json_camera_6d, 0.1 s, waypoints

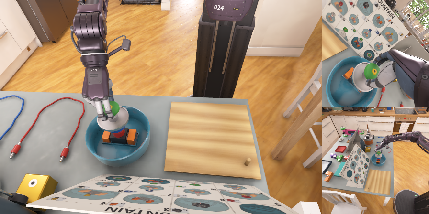R -137 1 543, 7 64 77, 2 77 -64, 46, tips 12 10 104, 20 68 105, 5 69 105, -8 35 48, -18 35 43. Base. Camera 1433, -6 -64 -76
{"arm": {"position": [-0.137, 0.001, 0.543], "rotation": [0.997, -0.063, -0.039, 0.023, 0.767, -0.641], "gripper": 0.046, "thumb": [0.012, 0.010, 0.104], "index": [0.020, 0.068, 0.105], "middle": [0.005, 0.069, 0.105], "ring": [-0.008, 0.035, 0.048], "little": [-0.018, 0.035, 0.043]}, "base": [0.000, 0.000, 0.000]}

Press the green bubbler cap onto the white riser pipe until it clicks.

{"arm": {"position": [-0.137, -0.001, 0.542], "rotation": [0.998, -0.058, -0.034, 0.022, 0.764, -0.645], "gripper": 0.050, "thumb": [0.012, 0.007, 0.104], "index": [0.020, 0.071, 0.105], "middle": [0.005, 0.072, 0.105], "ring": [-0.008, 0.034, 0.048], "little": [-0.018, 0.034, 0.043]}, "base": [0.000, 0.000, 0.000]}
